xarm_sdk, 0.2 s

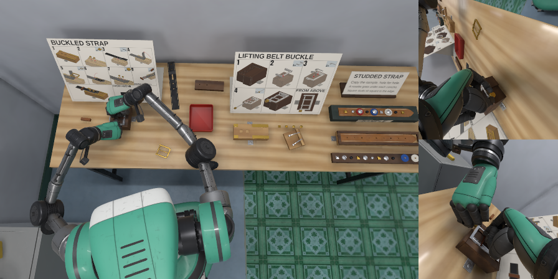R 601 136 65, -1 25 -97, -3 97 25, 0, tips 21 44 80, 17 50 125, 6 43 74, -10 40 66, -22 39 60. L 559 157 54, 64 11 -76, 16 95 27, 1, tips 14 -35 123, 20 -57 125, 7 -44 68, -9 -40 60, -21 -39 54. Base. Camera 121 -187 1149, 28 -5 -96, -16 -99 1
right.set_servo_cartesian([600.7, 136.1, 65.1, 165.3, 0.0, -178.3])
right.set_gripper_position(0)
right.move_thumb(20.7, 44.2, 80.1)
right.move_index(16.9, 49.7, 125.0)
right.move_middle(6.1, 43.4, 74.4)
right.move_ring(-9.5, 40.4, 66.4)
right.move_little(-22.2, 38.8, 59.8)
left.set_servo_cartesian([559.4, 156.9, 54.0, 160.2, 36.4, 158.3])
left.set_gripper_position(9)
left.move_thumb(14.3, -34.5, 123.4)
left.move_index(19.9, -57.2, 124.5)
left.move_middle(6.8, -43.9, 67.7)
left.move_ring(-9.5, -39.6, 59.5)
left.move_little(-20.9, -39.1, 53.8)
base.move(0.0, 0.0, 0.0)

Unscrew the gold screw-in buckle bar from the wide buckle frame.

right.set_servo_cartesian([602.2, 135.6, 62.9, 165.4, -0.1, -178.4])
right.move_thumb(20.7, 44.3, 80.0)
right.move_index(15.6, 54.1, 125.5)
right.move_middle(6.1, 43.1, 75.2)
right.move_ring(-9.5, 40.4, 66.3)
right.move_little(-21.7, 38.1, 60.2)
left.set_servo_cartesian([560.4, 159.6, 50.5, 185.9, 37.6, 173.3])
left.set_gripper_position(0)
left.move_thumb(17.2, -46.3, 120.0)
left.move_index(17.5, -47.2, 120.9)
left.move_middle(6.8, -43.9, 64.7)
left.move_ring(-9.6, -39.7, 58.2)
left.move_little(-20.7, -40.1, 52.1)
base.move(-0.1, 0.0, 0.0)
